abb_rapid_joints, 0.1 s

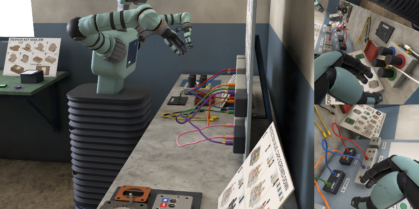R joints 79 127 -60 107 160 -62 -71, 433 -451 385, 59 -20 -79, 33 95 0, 27, tips 12 19 104, 18 59 105, 3 59 105. L joints 131 126 -123 79 -75 109 27, 345 575 258, 38 -1 -93, -4 100 -2, 28, tips 13 -19 104, 18 -59 105, 4 -59 105. Torso joints 213. Base. Camera 688 -2131 659, -20 94 -28, 98 20 -2
T_ROB_R: MoveAbsJ [79.2,127.3,-60.5,106.6,160.3,-62.0,-70.9], vmax, fine, tool0;
T_ROB_R: g_MoveTo 27.1;
T_ROB_R: Set_thumb [12.3,19.3,104.3];
T_ROB_R: Set_index [17.7,58.9,105.2];
T_ROB_R: Set_middle [3.0,59.1,105.0];
T_ROB_L: MoveAbsJ [130.9,126.0,-123.3,78.5,-75.2,108.5,26.5], vmax, fine, tool0;
T_ROB_L: g_MoveTo 27.6;
T_ROB_L: Set_thumb [12.8,-19.1,104.5];
T_ROB_L: Set_index [18.1,-59.4,105.0];
T_ROB_L: Set_middle [3.6,-59.1,105.0];
Set_torso [212.6];
Set_base [0.0,0.0,0.0];

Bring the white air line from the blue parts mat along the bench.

T_ROB_R: MoveAbsJ [79.2,127.3,-60.5,106.6,160.4,-62.0,-71.0], vmax, fine, tool0;
T_ROB_R: g_MoveTo 27.9;
T_ROB_R: Set_thumb [12.4,19.0,104.4];
T_ROB_R: Set_index [17.7,59.0,105.0];
T_ROB_R: Set_middle [3.0,59.4,104.9];
T_ROB_L: MoveAbsJ [123.5,121.0,-129.1,76.7,-68.3,99.9,21.5], vmax, fine, tool0;
T_ROB_L: g_MoveTo 27.7;
T_ROB_L: Set_thumb [13.0,-19.1,104.0];
T_ROB_L: Set_index [18.2,-59.5,105.0];
T_ROB_L: Set_middle [3.6,-59.3,105.1];
